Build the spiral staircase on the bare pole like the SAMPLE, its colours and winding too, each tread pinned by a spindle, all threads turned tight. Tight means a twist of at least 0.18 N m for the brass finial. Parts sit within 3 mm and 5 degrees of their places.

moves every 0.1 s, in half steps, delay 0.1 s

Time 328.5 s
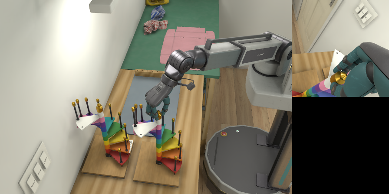C542 R501703455501600499411501455018t515529622i524561623m506563624r492528567l483530558e541660489

R498498502500598500500r500500497
R498498502500600500500
R498498502502600500500
R499498504502598500500
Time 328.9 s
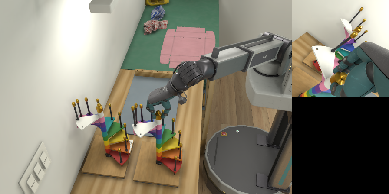C542 R500703455500600498402501518018t515529622i524561623m506563624r492528565l483531556e545660473

R499498504502596500500
R500498502502582500500
R500498502502562500500
R500498502502534498500
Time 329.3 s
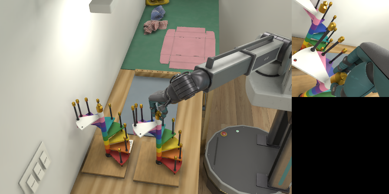C542 R500703455498600499439500579018t514529622i524560622m506563624r492528565l483531556e538659456

hold
hold
R500498502500494500500t502508498i499497499m500493497
R500498502500484500500t501503499i500499500m500498499r500500499
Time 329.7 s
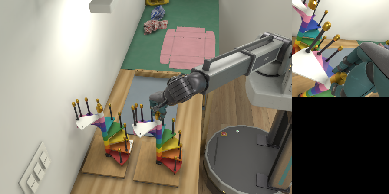C542 R500703455499600500447499585018t514529622i524560622m506563624r492528565l483531556e535659453

R500498502500464498500t500499500i500501500m500501500r500500501
R500498500500442498500r499500500
R500500502500416498500t499499500m500501500r500500499
R500500502498396500500t499498500i500501500r500500499
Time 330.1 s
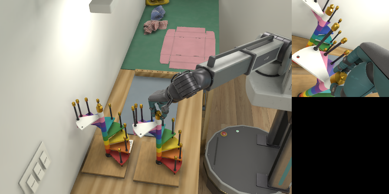C542 R500703455499600500427500569021t515528622i524562623m506565624r492528565l483531556e540659458

R500500502498386500500t500496500i500503500m500502499
R500500502498384500500t500495500i500509500m500506499r500500503l500499504
R500498502498384500500t500497500i500508499m500506499r500500505l499500505
R501498504498386500500t501500500i500504499m500503499r500502508l500501510
